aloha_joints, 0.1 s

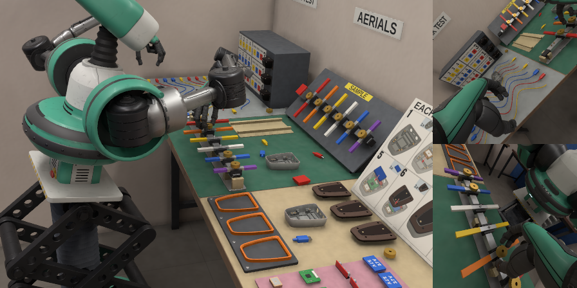R joints 109 -7 -95 59 124 -115 -134, 432 74 74, -1 0 -100, -90 -43 0, 33, tips 14 23 124, 24 71 125, 6 71 125, -10 40 66, -22 39 60. L joints 118 109 -82 105 108 -80 -27, 398 500 173, 0 1 -100, -90 43 0, 50, tips 15 -14 125, 24 -79 125, 7 -80 125, -10 -40 66, -21 -39 59. Torso joints 164. Base. Camera -244 -1181 670, 45 79 -42, 88 -48 4
[2.064, 1.894, -1.428, 1.831, 1.887, -1.398, -0.476, 0.52, 0.015, -0.014, 0.125, 0.024, -0.079, 0.125, 0.007, -0.080, 0.125, -0.010, -0.040, 0.066, -0.021, -0.039, 0.059, 1.898, -0.120, -1.662, 1.038, 2.159, -2.010, -2.343, 0.35, 0.014, 0.023, 0.124, 0.024, 0.071, 0.125, 0.006, 0.071, 0.125, -0.010, 0.040, 0.066, -0.022, 0.039, 0.060, 0.164, 0.000, 0.000, 0.000]

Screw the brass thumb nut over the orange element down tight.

[2.064, 1.895, -1.428, 1.830, 1.888, -1.398, -0.477, 0.52, 0.015, -0.014, 0.125, 0.024, -0.079, 0.125, 0.007, -0.080, 0.125, -0.010, -0.040, 0.066, -0.021, -0.039, 0.060, 1.905, -0.127, -1.668, 1.036, 2.148, -2.015, -2.355, 0.35, 0.015, 0.023, 0.124, 0.024, 0.071, 0.125, 0.006, 0.071, 0.125, -0.010, 0.041, 0.066, -0.022, 0.039, 0.059, 0.164, 0.000, 0.000, 0.000]
